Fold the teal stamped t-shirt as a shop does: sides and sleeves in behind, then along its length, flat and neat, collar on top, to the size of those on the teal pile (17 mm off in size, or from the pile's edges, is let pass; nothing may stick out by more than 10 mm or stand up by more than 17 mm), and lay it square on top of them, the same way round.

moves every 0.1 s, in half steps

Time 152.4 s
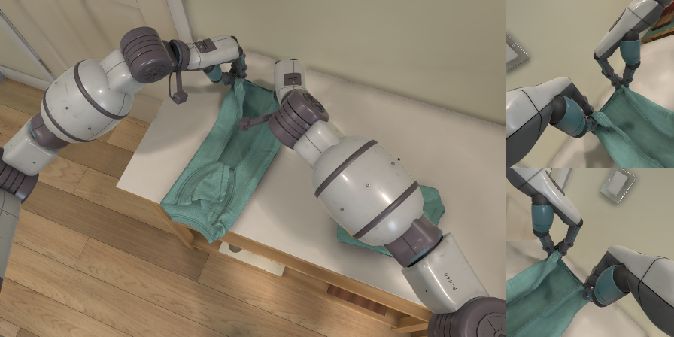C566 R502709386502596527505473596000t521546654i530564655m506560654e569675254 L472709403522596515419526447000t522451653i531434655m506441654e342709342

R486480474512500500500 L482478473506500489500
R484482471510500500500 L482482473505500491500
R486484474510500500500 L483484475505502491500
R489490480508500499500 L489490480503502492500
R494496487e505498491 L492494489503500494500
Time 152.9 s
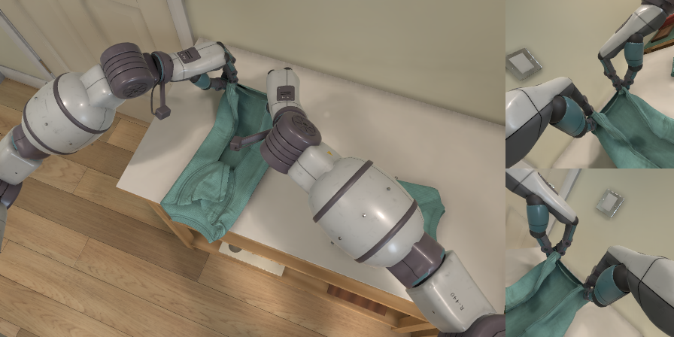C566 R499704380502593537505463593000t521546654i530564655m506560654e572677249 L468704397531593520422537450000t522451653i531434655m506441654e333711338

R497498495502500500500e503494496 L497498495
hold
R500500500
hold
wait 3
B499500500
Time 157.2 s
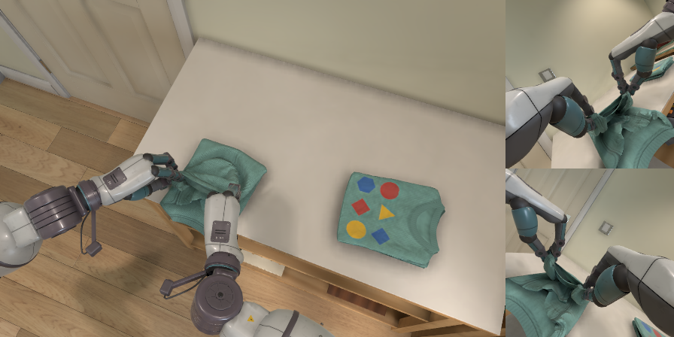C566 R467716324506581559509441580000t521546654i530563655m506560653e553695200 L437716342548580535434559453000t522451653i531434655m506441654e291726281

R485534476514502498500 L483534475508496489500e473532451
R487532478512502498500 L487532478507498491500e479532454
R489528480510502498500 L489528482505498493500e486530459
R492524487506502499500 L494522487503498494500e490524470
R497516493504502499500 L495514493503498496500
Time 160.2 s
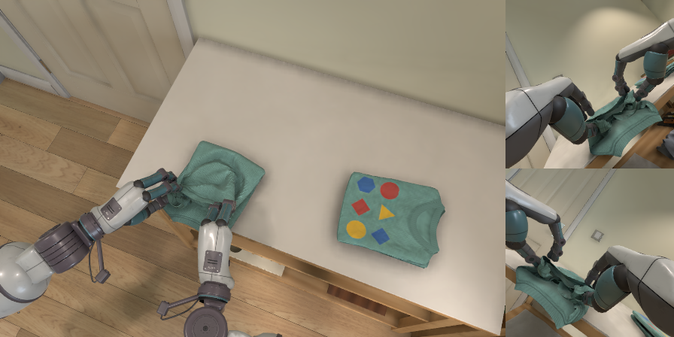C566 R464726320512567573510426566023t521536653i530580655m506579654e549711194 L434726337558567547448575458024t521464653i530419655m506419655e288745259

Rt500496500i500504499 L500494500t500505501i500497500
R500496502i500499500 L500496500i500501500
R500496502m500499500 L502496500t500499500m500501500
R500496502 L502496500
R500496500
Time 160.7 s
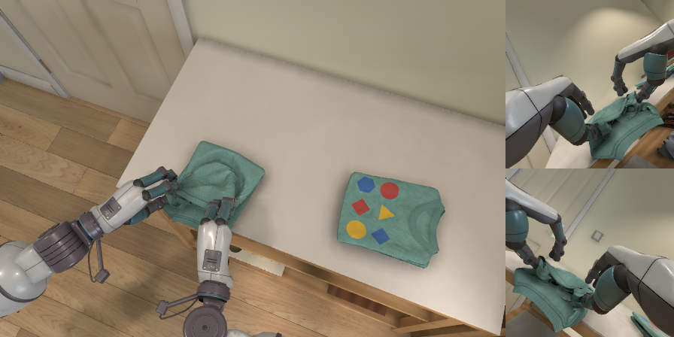C566 R464725320512567573510426566026t521534653i530581655m506581655e549711195 L435725337558566547448575458026t521466653i530419655m506419654e288745260

hold
hold
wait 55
R497502495 L497500495
R495502491502500500500 L493502491500498498500
R492502485504502499500 L490502486503498496500
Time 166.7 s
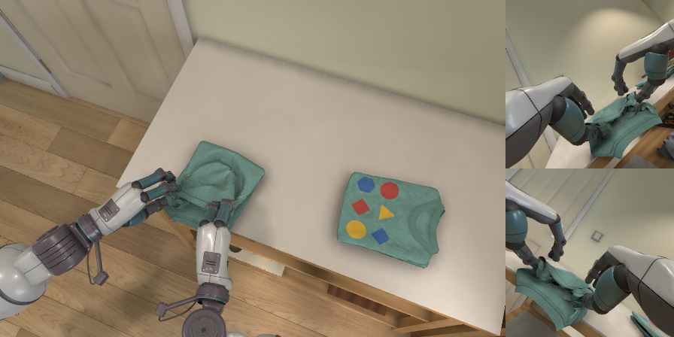C566 R463725319512566574511425566026t521534653i530581655m506581655e549712194 L434725335559566547449575458026t521465653i530419655m506419654e288746258

R489502478506502499500 L487502480505498497500
R485502476506502499500e495514493 L485502476505498497500
R486502474506502499500e497512493 L483504475503498494500
R486504474508502499500e495514491 L483504475503498494500
R486506474509502497500 L483504475505498495500
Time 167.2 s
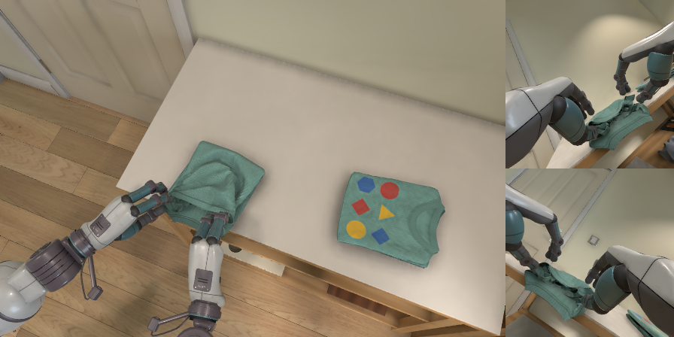C566 R460725312514561578511421560026t521534653i530581655m506581655e548715192 L430726329561561551453579460026t521465653i530419655m506419654e286751248

R486504474507502497500 L483502475505498495500
R486504474506502499500 L483502475505498497500
R485504476506502499500 L485502476505498497500
R485502478506502499500 L487502478505498497500
R490502484 L490502484503498496500
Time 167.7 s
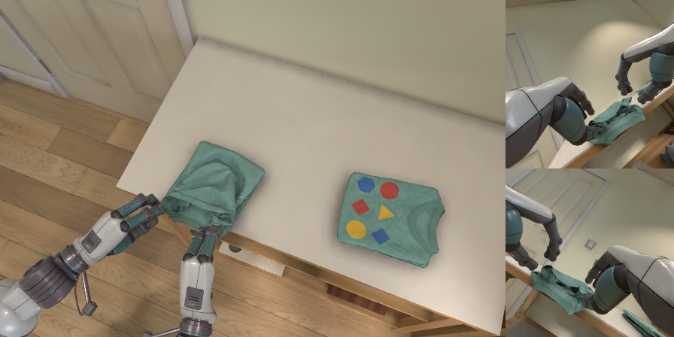C566 R456725305516557581511418555026t521534653i530581655m506581655e546721189 L426726323562557554457582463026t521465653i530419655m506419654e284755236

R493502491502500498500 L493500491
R497502495 L497502495500500498500
Re501496504
hold
hold
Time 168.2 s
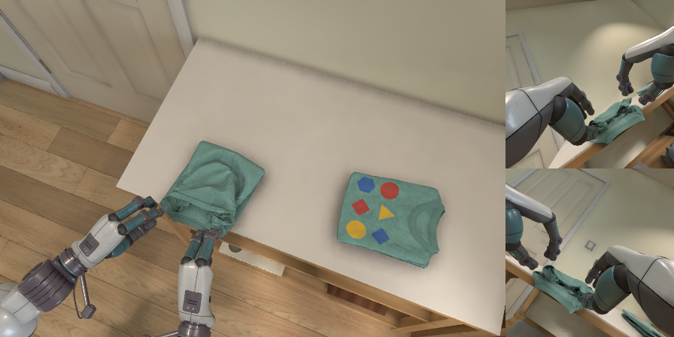C566 R456726305516556581511417555026t521534653i530581655m506581655e546721189 L425726322563556554458583463026t521465653i530419655m506419654e284756233

Lt501500500i500499500
Lt518493500i500484502m500494502
Lt548472491i502455497m499465506
Lt561449472i505425481m499425496
Lt547432453i506428471m500410477
Lt507429445i505452472m501427466
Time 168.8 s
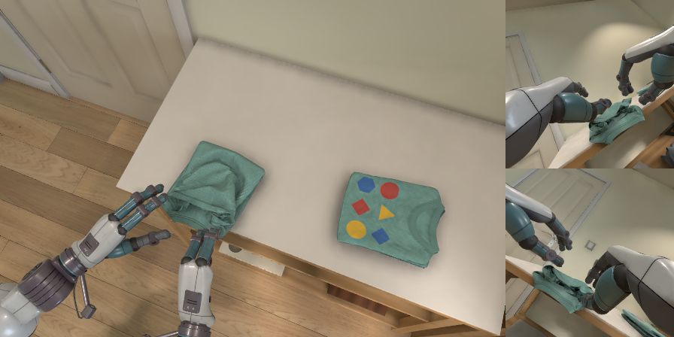C566 R456726305516556581511417555026t521534653i530581655m506581655e546721189 L425726322563556554458583463051t586420630i534348641m505349654e284756233

Lt487451460i503477481
L500500500t484478483i502489489m501486486
Lt491494498i501494493
Lt496499501
L503500505500504502500
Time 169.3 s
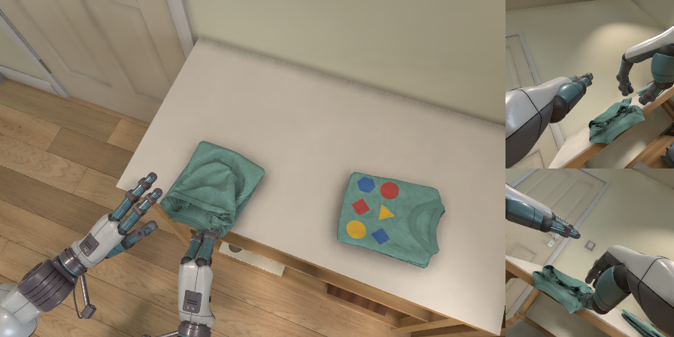C566 R456726305516556581511417555026t521534653i530581655m506581655e546721189 L425726322563556554458583463035t574373592i538323620m506311626e284756233

L505500509499508504500t499499500
L508500517497512504500
L513500524497518506500
L516498529497524508500t501500500
L515500533497528510500t499500500
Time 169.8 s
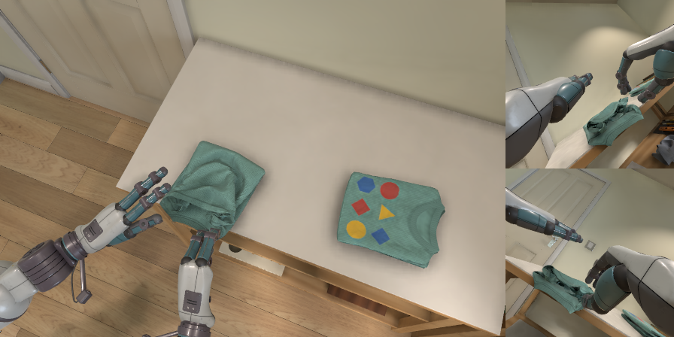C566 R456726304516556581511417555026t521534653i530581655m506581655e546721189 L428726326566560545449580468035t573372592i538323619m506311626e276741251

L514500530495524507500
L509500524495518505500
L508500517497516506500t498499500
L508500517497514506500
L509500518497514506500t501500500
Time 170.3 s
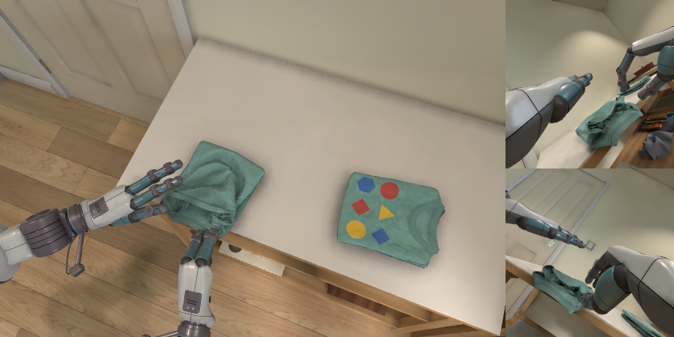C566 R456726304516556581511417555026t521534653i530581655m506581655e546721189 L431727332569565531439576475035t573372592i538323619m506310626e271716271

L510500516497514504500t501500500
L508500513497512504500t499500500
L505502509497510504500t500500499
L505500509497508504500t499500500
L507500509497508504500
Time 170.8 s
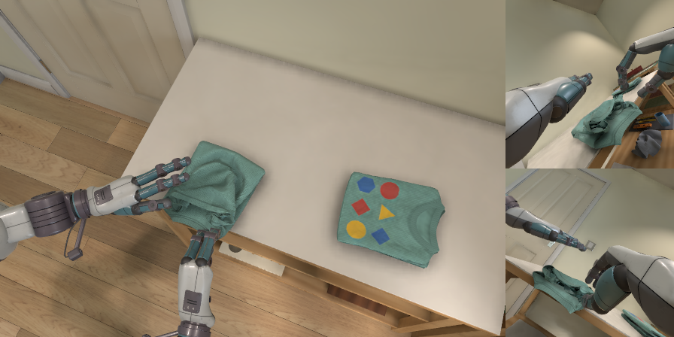C566 R456726305516556581511417555026t521534653i530581655m506581655e546721189 L432727336569568523435573480035t573372591i538323619m506310626e271698282

L506502511499510504500
L506502511499510504500
L507500509497508504500
L507502509497510504500
L506502513497512506500
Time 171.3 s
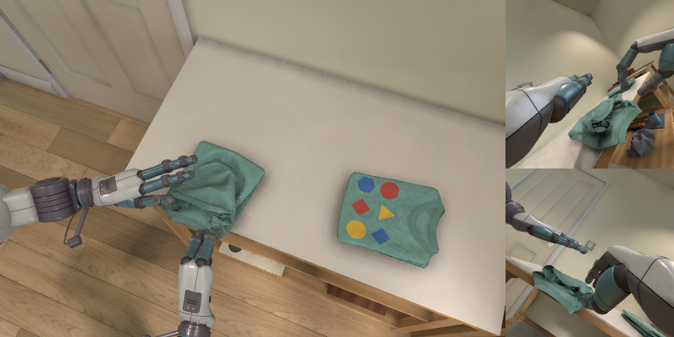C566 R456726304516556581511417555026t521534653i530581655m506581655e546721189 L434727338569570517431571485035t573372592i538323619m506310626e275682290

L508502515497512506500
L510502516497512506500
L510504516499514506500e532454527
L510502516499516506500e533460525
L515506522499520508500
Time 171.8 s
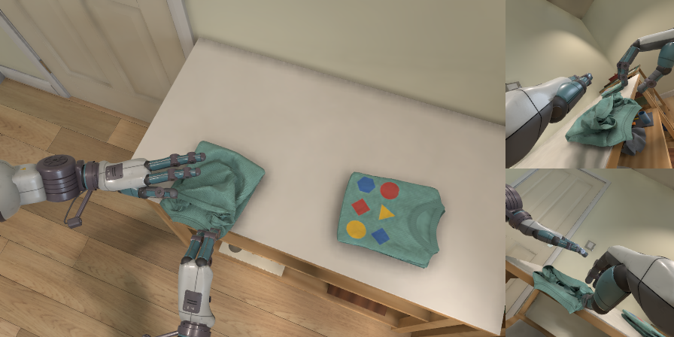C566 R456726305516556581511417555026t521534653i530581655m506581655e546721189 L436728342567574507427568493035t573372592i538323619m506310626e283668298

L524508532500524510500
L531510535502528512500
L533514533502530512500
L536516532502530512500
L538516530502528512500
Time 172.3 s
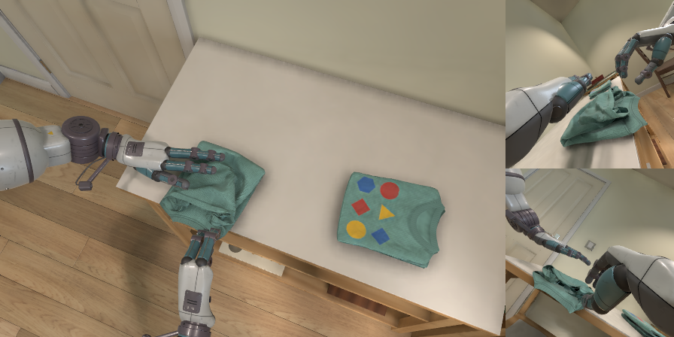C566 R456726304516556581511417555026t521534653i530581655m506581655e546721189 L443731351560580492422560515035t573372592i538323619m506310626e305657310

L543516527502528512500
L543520525502528512500
L541520520502528512500
L540520518502524510500
L534516515503520509500e589504513
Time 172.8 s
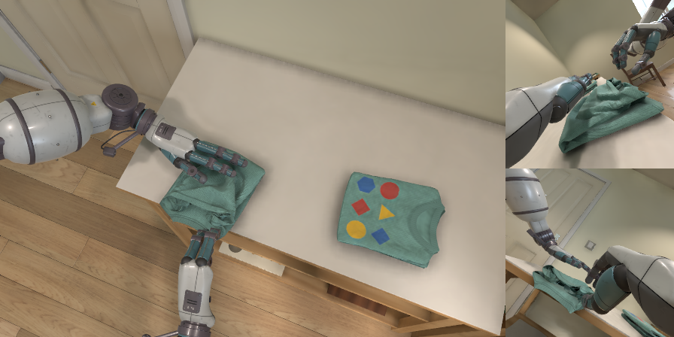C566 R456726305516556581511417555026t521534653i530581655m506581655e546721189 L453736357547585479423552536035t573372592i538323619m506310626e333656317

L527514512503516507500
L519508507501512504500
L512506504501508504500e528514502
L506504503
hold
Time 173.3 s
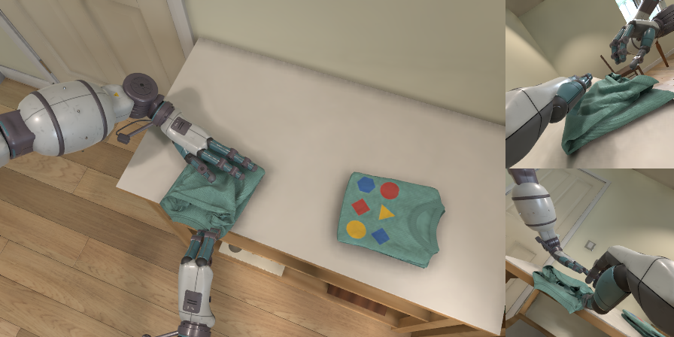C566 R456726305516556581511417555026t521534653i530581655m506581655e546721189 L458739359541588475425548545035t573372592i538323619m506310626e345658319

R500500500
hold
hold
L501504504
L505512509
L508518511
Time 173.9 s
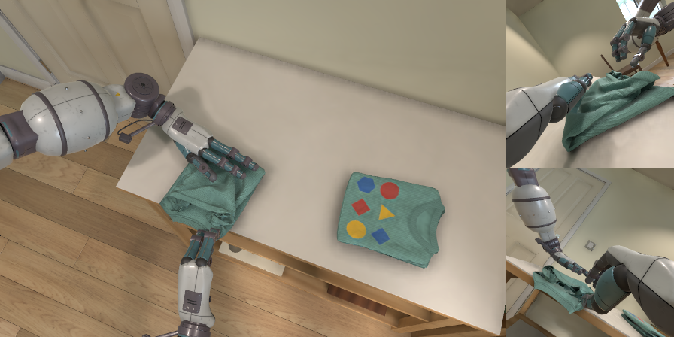C566 R456726304516556581511417555026t521534653i530581655m506581655e546721189 L458740360541588476425548545035t573372592i538323619m506310626e346659319

L508522513498500500500
L506520513
L506516511
L505510507
L502504502
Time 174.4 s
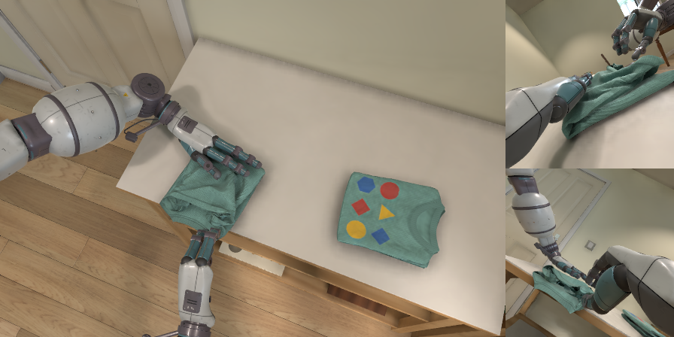C566 R456726305516556581511417555026t521534653i530581655m506581655e546721189 L460744363541587475425549544035t573372592i538323619m506310626e351665319

hold
hold
hold
L500504500500498498500
L500508500
L500512500
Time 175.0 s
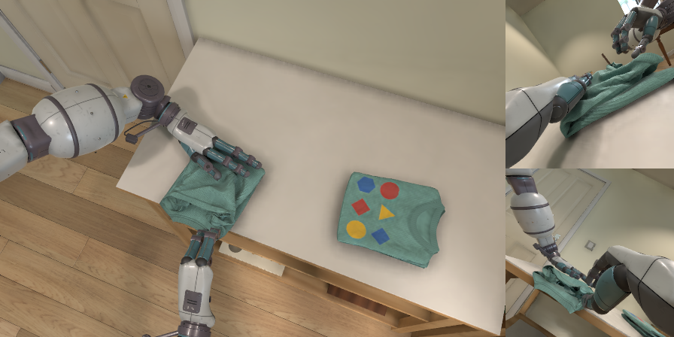C566 R456726305516556581511417555026t521534653i530581655m506581655e546721189 L460745362542587475425549544035t573372592i538323619m506310626e350665319

L500512500502500500500
L500512500
L500510500
L500512500
L500512500
